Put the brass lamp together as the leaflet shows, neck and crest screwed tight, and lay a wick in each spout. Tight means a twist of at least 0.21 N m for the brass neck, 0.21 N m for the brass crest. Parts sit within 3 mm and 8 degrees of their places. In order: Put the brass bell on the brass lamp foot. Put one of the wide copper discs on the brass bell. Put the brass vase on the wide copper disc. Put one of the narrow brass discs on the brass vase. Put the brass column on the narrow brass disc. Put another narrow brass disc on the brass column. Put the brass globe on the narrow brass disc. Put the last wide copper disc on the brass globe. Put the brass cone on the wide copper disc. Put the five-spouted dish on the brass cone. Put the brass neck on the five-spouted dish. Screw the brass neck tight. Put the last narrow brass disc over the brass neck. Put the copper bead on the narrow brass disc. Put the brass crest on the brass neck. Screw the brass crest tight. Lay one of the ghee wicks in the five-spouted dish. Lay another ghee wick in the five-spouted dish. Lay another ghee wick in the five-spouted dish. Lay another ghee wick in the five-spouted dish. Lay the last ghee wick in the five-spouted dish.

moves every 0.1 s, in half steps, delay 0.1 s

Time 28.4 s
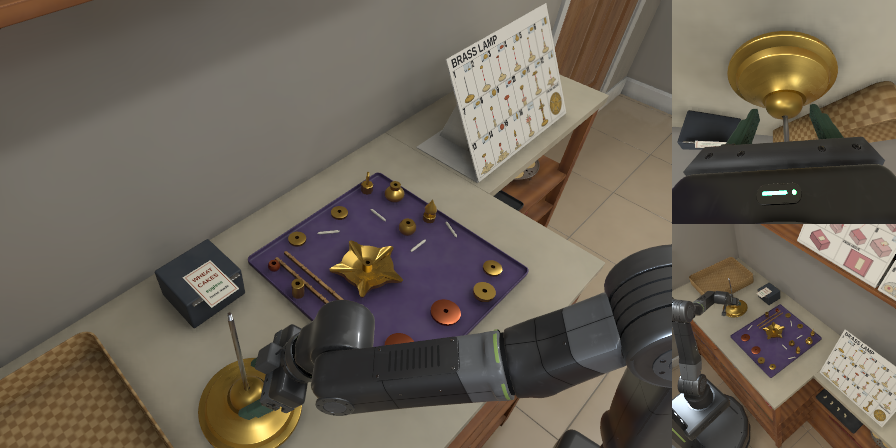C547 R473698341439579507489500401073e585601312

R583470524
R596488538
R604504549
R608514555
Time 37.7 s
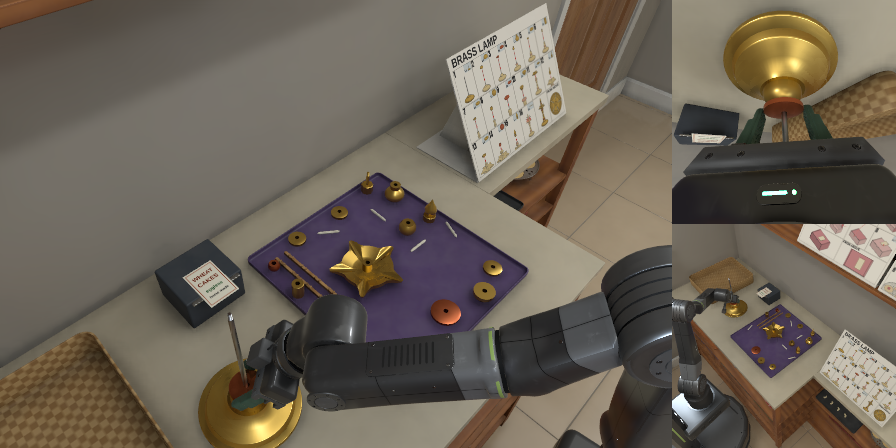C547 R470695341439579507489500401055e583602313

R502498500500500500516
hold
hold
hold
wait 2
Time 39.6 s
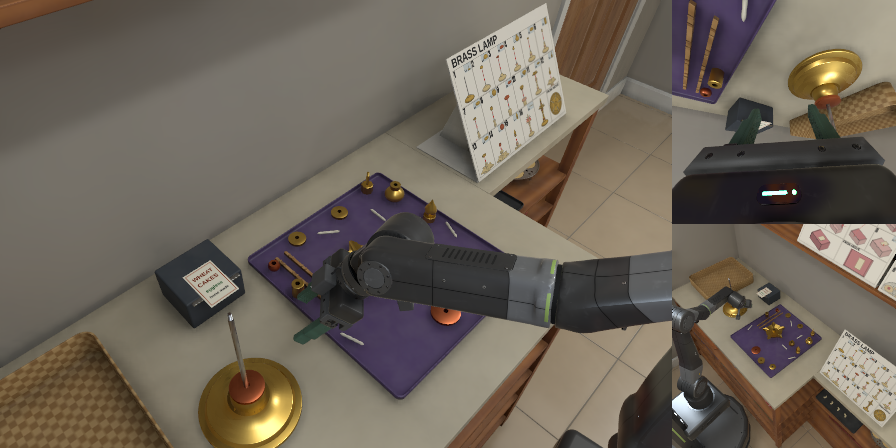C547 R494683367438579500499500400068e599598319

R553508610502490500500
R551508610500490500500
R551508612500488498500
R551508610500488498500
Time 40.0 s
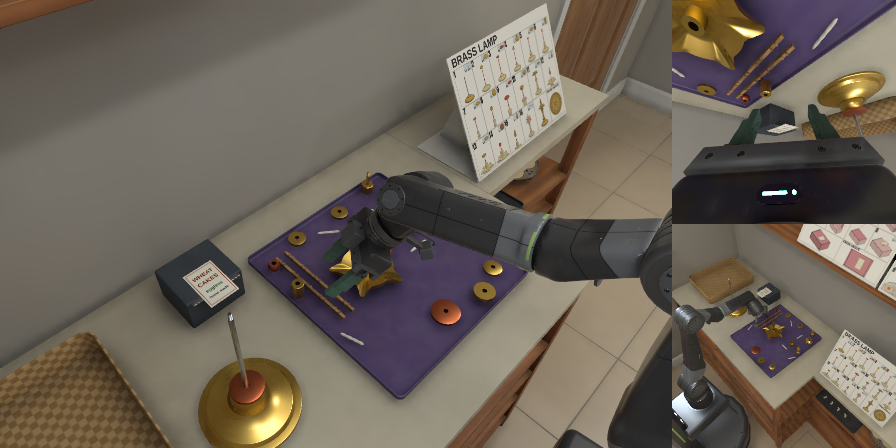C547 R504685391438578495507500400068e596600329

R551506610500490500500
R551506610502490500500
R553508610502490500500
R551508608500490500500
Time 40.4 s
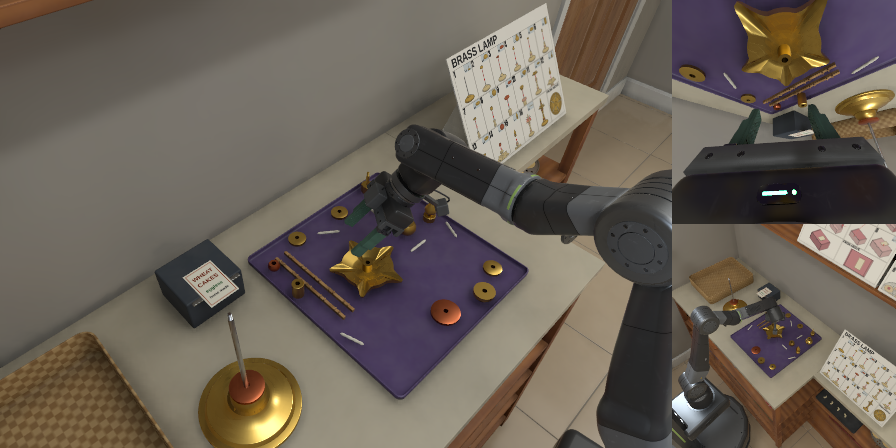C547 R515686415439579490515500401068e593605345

R551508608500490500500
R551508608500490500500
R553506608500490500500
R551506608502490500500
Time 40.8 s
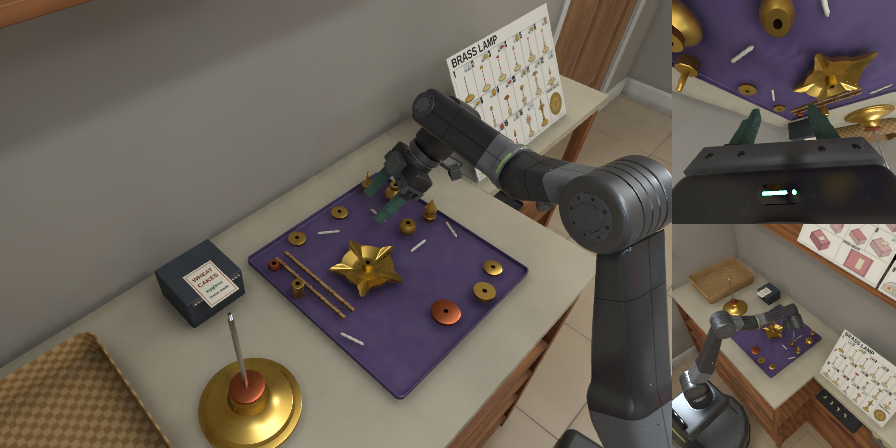C547 R526688439440579485523499403068e592614363

R546506600502490500500
R540506588500490500500
R529504563500494500500
R518502537
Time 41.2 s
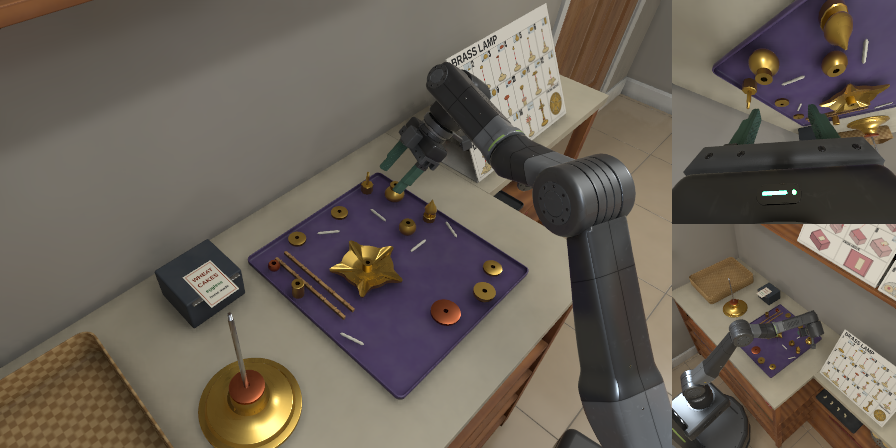C547 R536690461442579481531499405068e592629382

R507498514502498502500
R502498502
R500500498500500500500
hold
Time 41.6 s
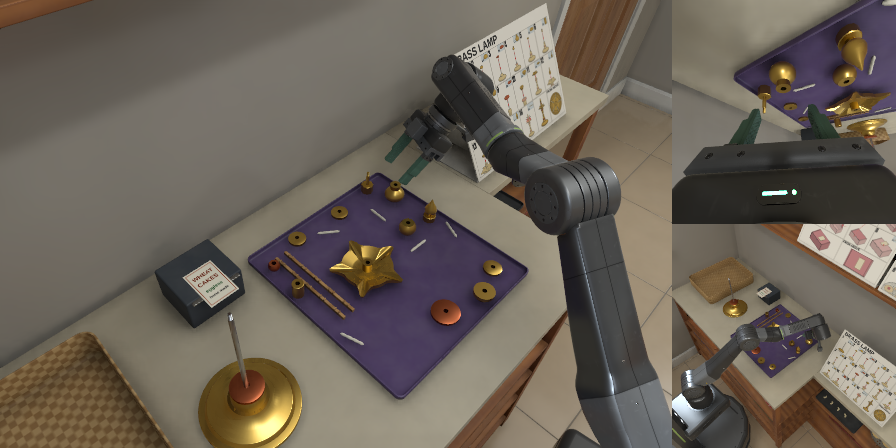C547 R539690466441579480533500405068e593634386

R500500498
R500510496
R500524496
R500538496
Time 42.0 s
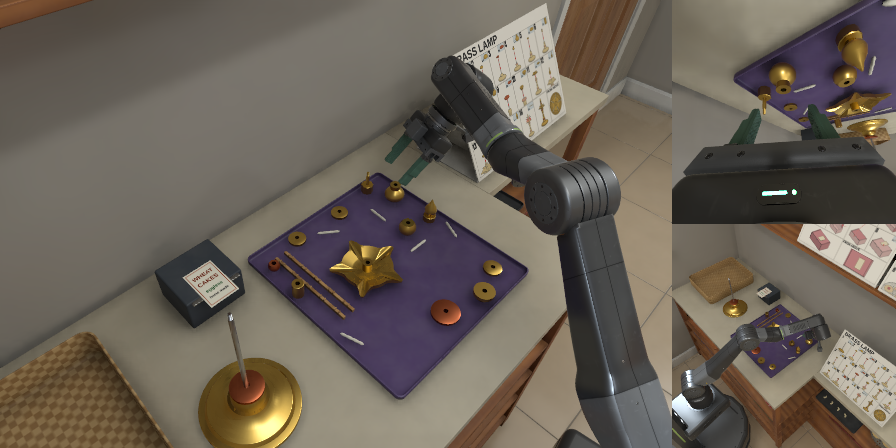C547 R539692466442579480532500405068e593634386

R500550498
R500554498
R500550498
R500538498
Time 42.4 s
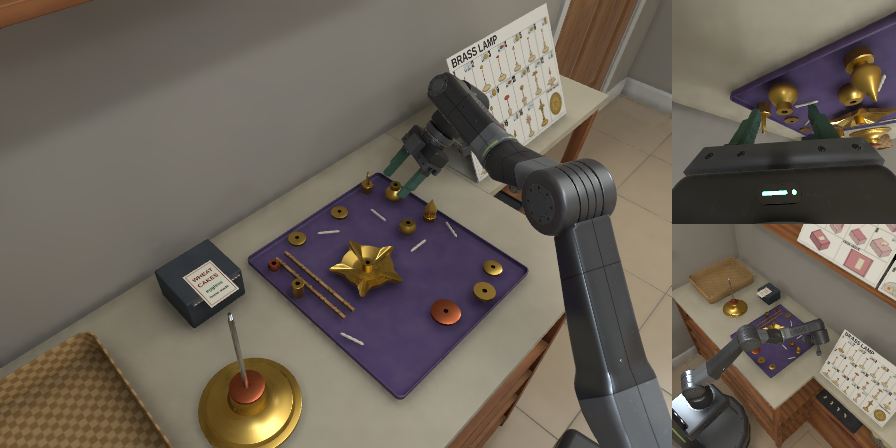C547 R539702466442579480532500405068e592635388

R500526496
hold
R500500498
hold
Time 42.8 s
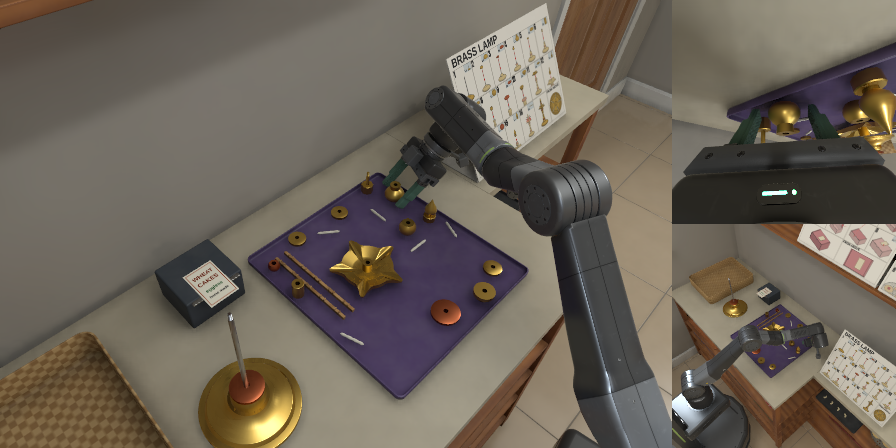C547 R539708466442579480532500405068e592637389

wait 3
R500498496
R498496494
hold
hold
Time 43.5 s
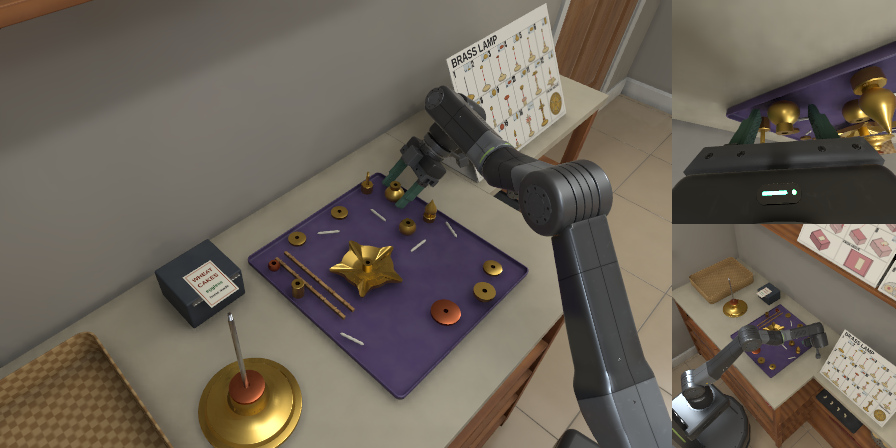C547 R539708465442579480532500405068e592637388

R502500498
R502500498500500500460
R500498498500500500460
R500498498500500500460
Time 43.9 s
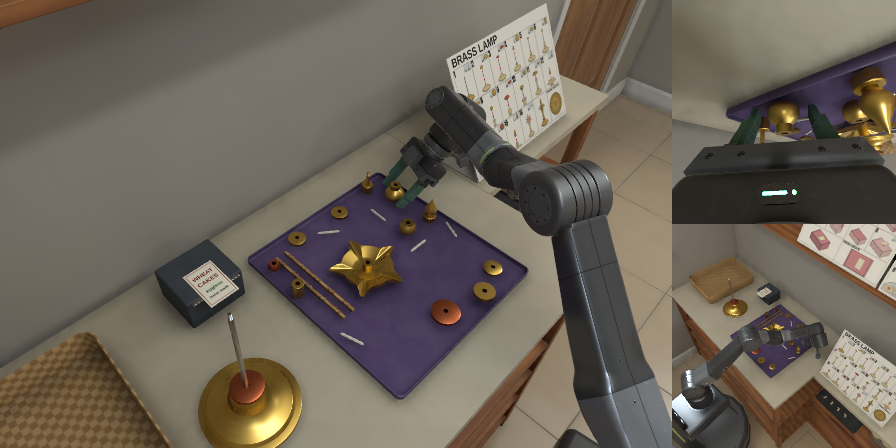C547 R539708465442579480532500405068e592636388

R500498498500500500460
R500498498500500500490
R500498498500500500490
R500496498502500500490
R500484498
R498466494
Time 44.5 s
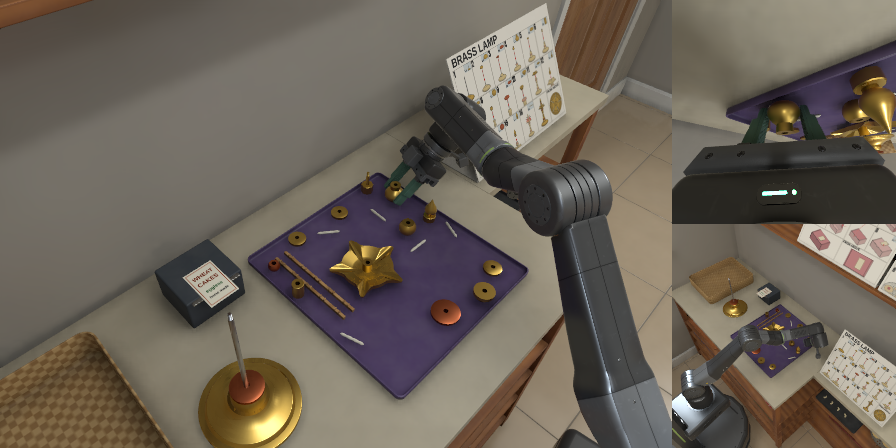C547 R539708465442579480532500405045e592636388

R493440482500502500500
R484424465500504500500
R471420443500506500500
R459428424500508500500
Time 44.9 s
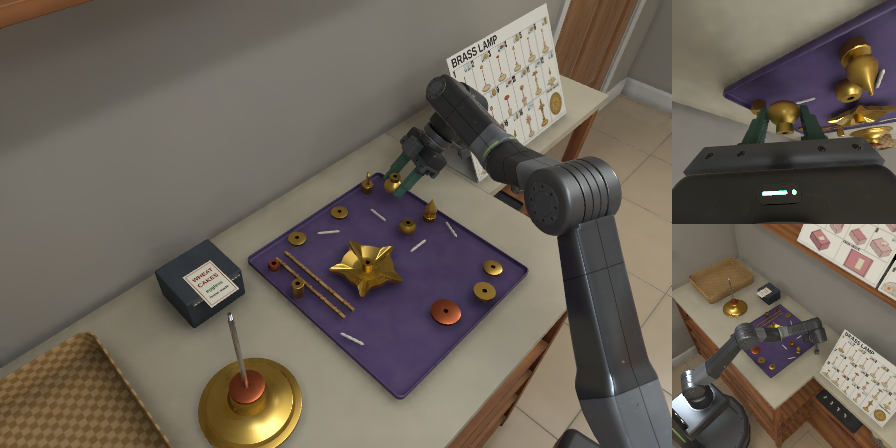C547 R537698462442579481531500405045e592631383

R450434408500510500500
R446438400500510500500
R445442397500510500500
R447442398500512500500
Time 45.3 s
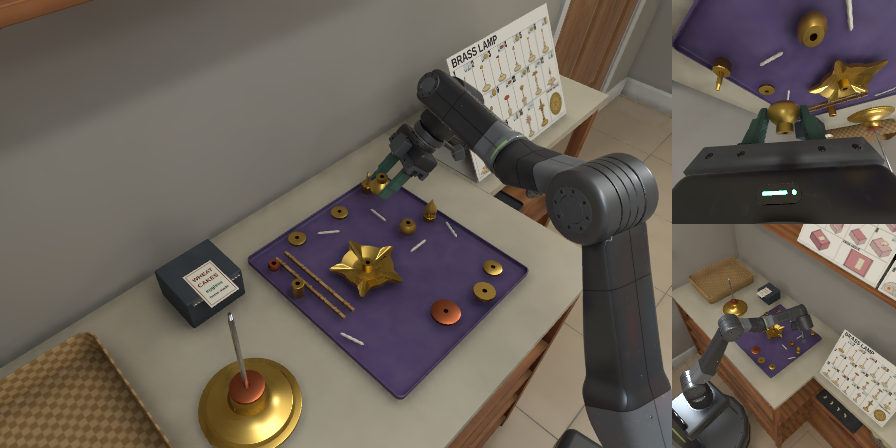C547 R528686447441579485525500403045e592616366

R447442398500512500500
R445442395500510502500
R445444395500510502500
R445442395500512500500
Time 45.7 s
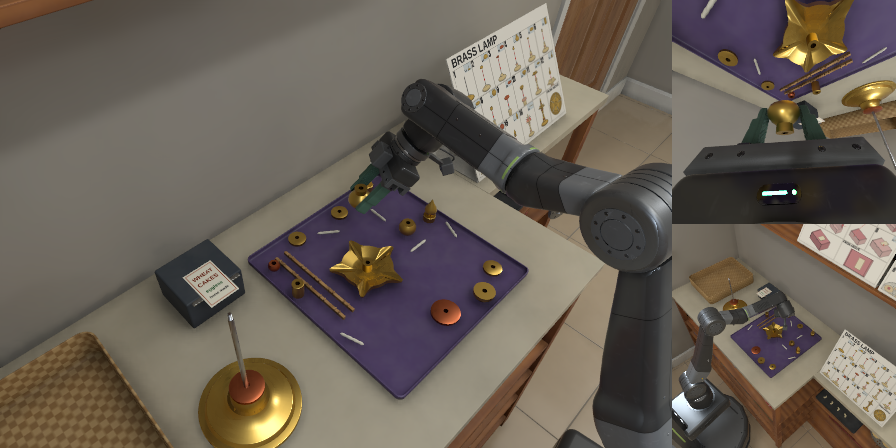C547 R515673422439579490516500401045e593606347

R445442397500512500500
R445442397500510500500
R447442398498510502500
R447442396498510502500
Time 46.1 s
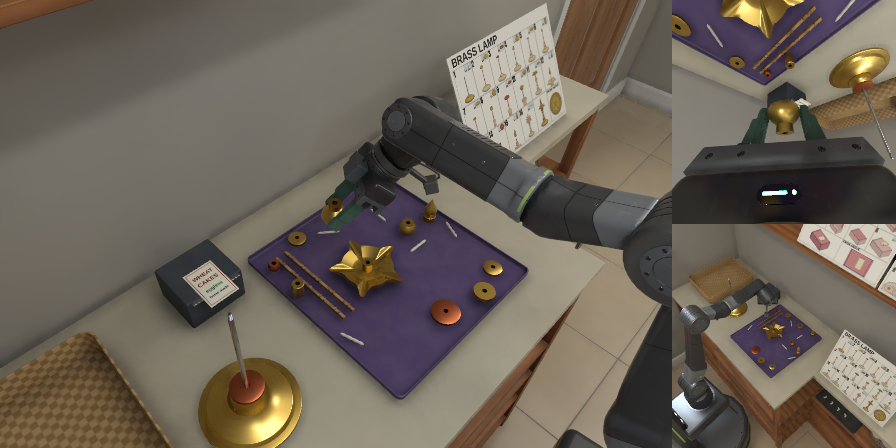C547 R503661401439579496507500400045e596600331

R447444398500510500500
R445444397500512500500
R445442397500512502500
R447444396500510502500
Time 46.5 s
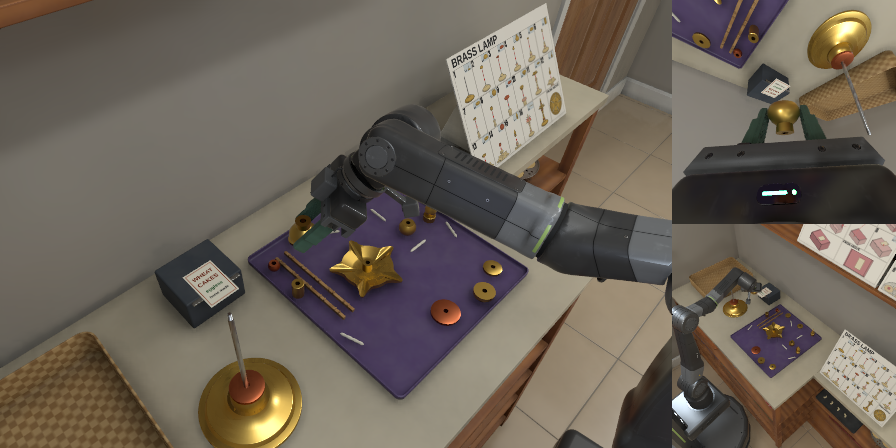C547 R491650379439579501499500400045e599598320

R447450396500510500500
R445456395500508500500
R446468400500506502500
R452478408500504502500
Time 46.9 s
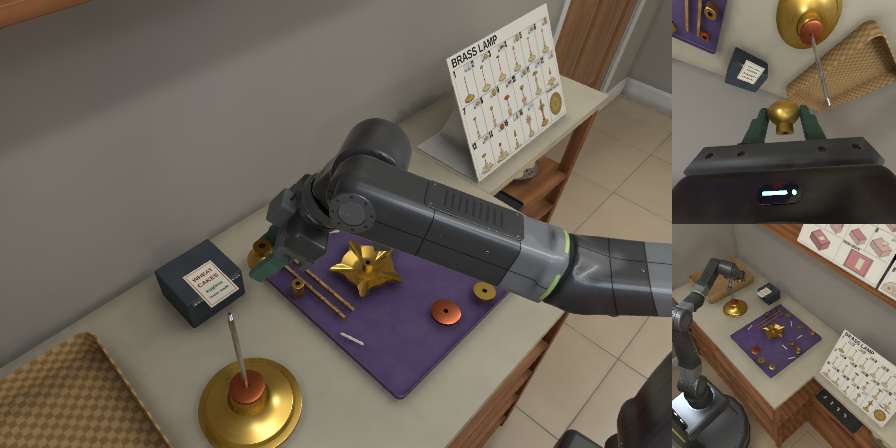C547 R478639357439579506491500400045e598597314

R465488432
R480496457
R493498482
R500498494
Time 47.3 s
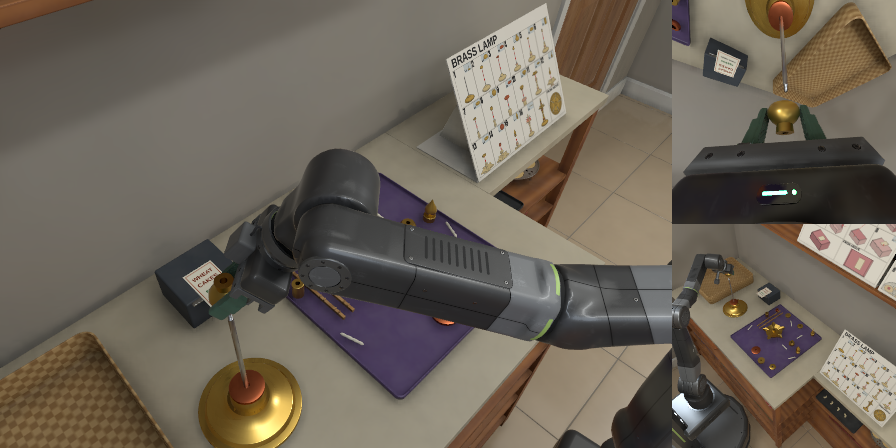C547 R470637342439579507489500401045e594598311

hold
hold
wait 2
R504496502
hold
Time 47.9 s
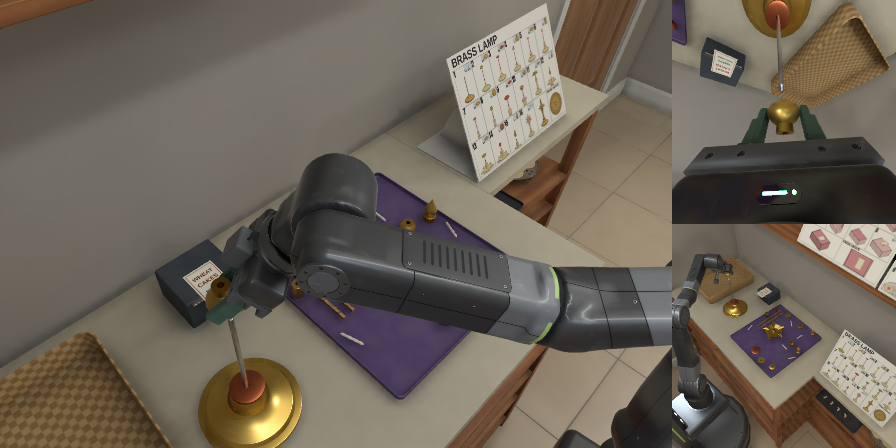C547 R470637341439579507489500401045e594598311

R504498502
hold
R504496500
hold
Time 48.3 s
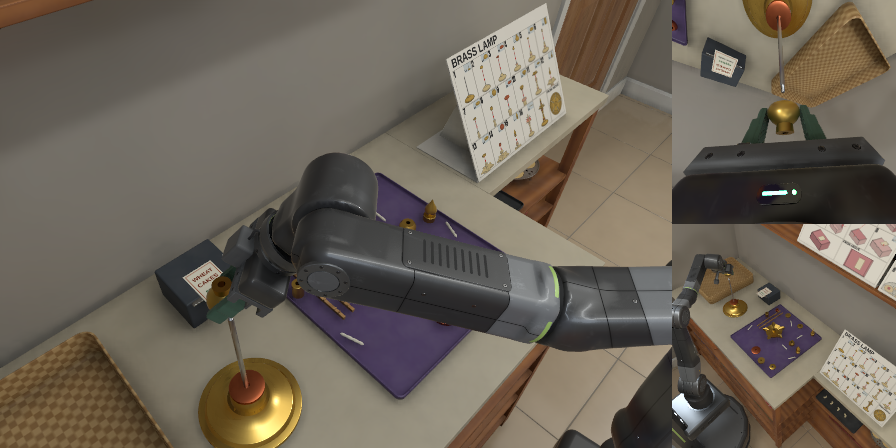C547 R470637341439579507489500401045e594598311

R504502500
R504516500
R506524500
R504526498
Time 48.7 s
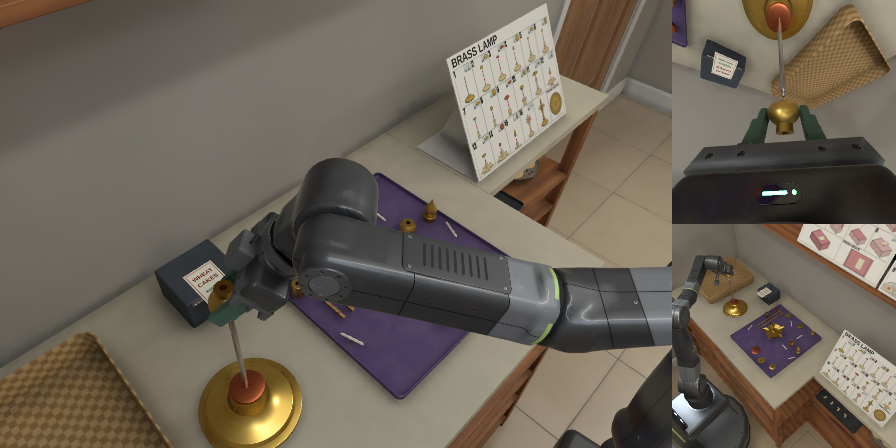C547 R470640342439579507489500401045e595598311

R504526498
R502524500
R502528500
R504542500
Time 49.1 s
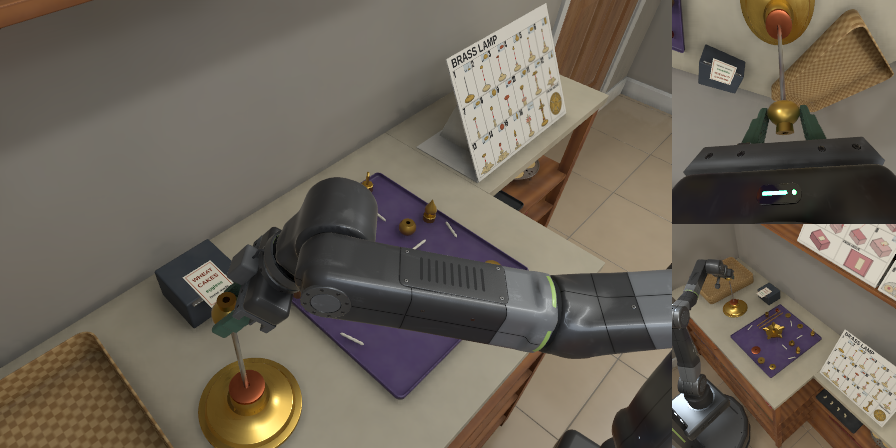C547 R470646341439579507489500401045e595598311

R504554500
R504564500
R502570500
R502572500
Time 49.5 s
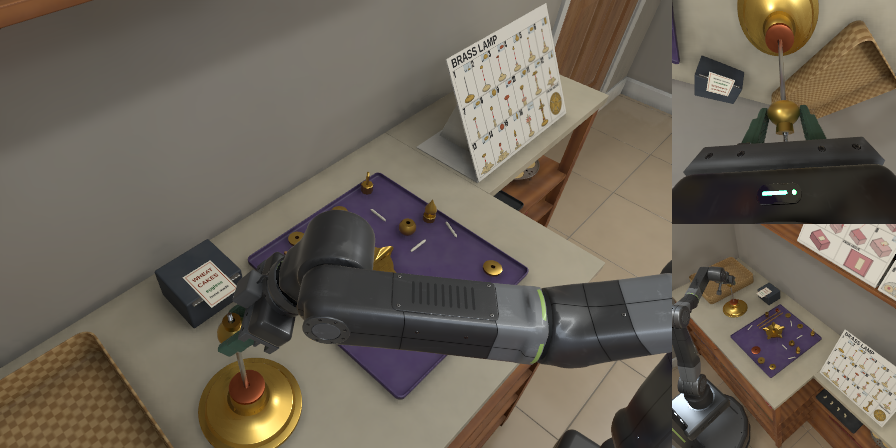C547 R470659341439579507489500401045e594598311

R504570500
R504570500
R504570500
R502572500
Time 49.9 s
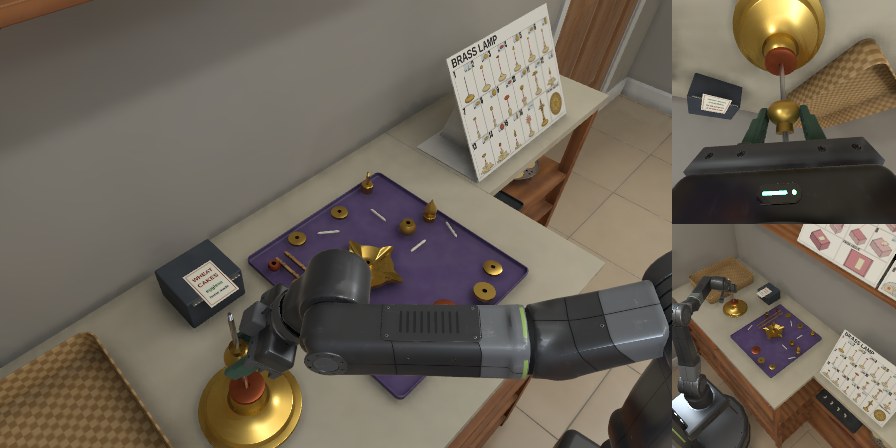C547 R470673341439579507489500401045e591599312

R504564500
R504556500
R504540498
R502526500
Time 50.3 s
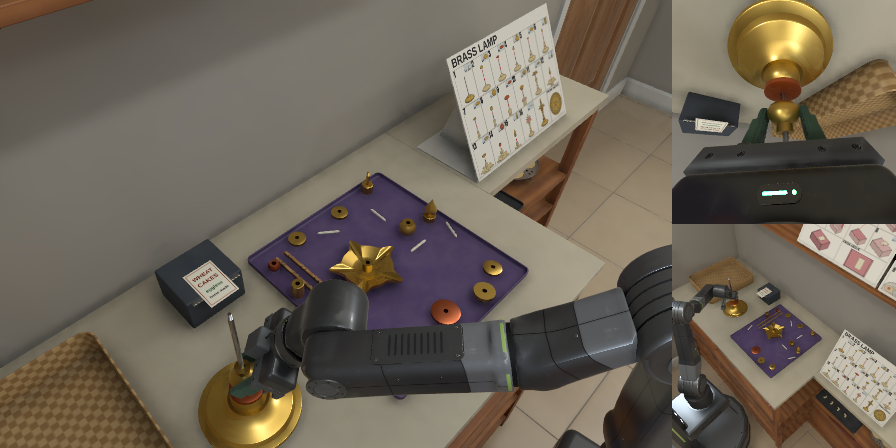C547 R470687341439579507489500401045e586601312

R502512500
R504504500
hold
hold
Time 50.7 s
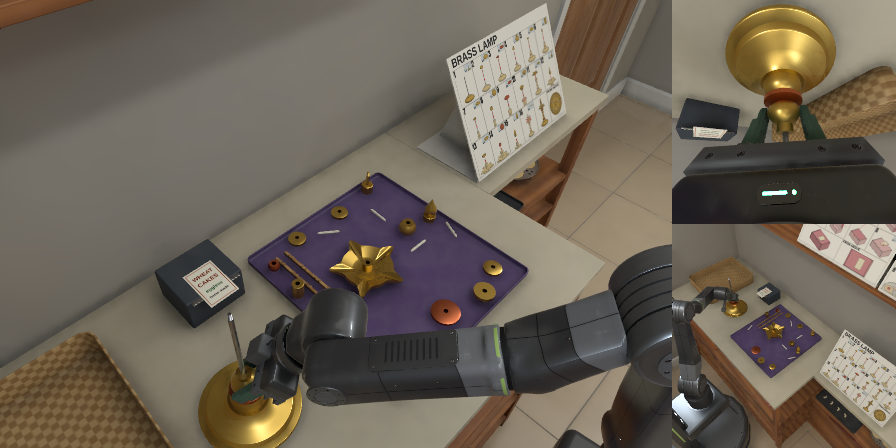C547 R470691341439579507489500401045e584601312

R502498500500500500516
hold
hold
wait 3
R504496500
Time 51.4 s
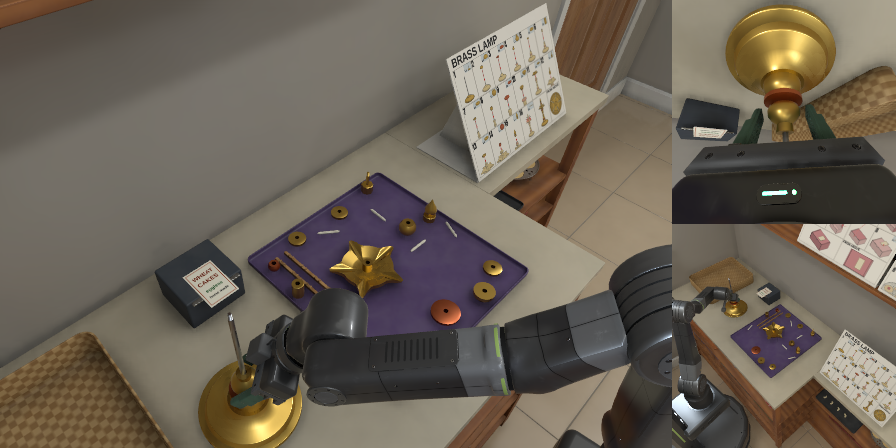C547 R470691341439579507489500401061e584601312

R510488498
R520476499
R534458500
R544448504500502500500
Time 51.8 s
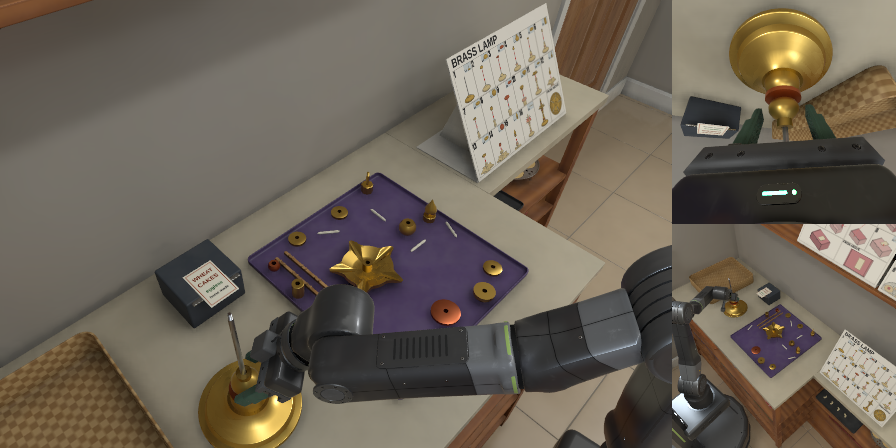C547 R473688341439579507489500401061e587600312

R547454524500504500500
R544472550500504500500
R540490582500506500500
R535504606500510500500
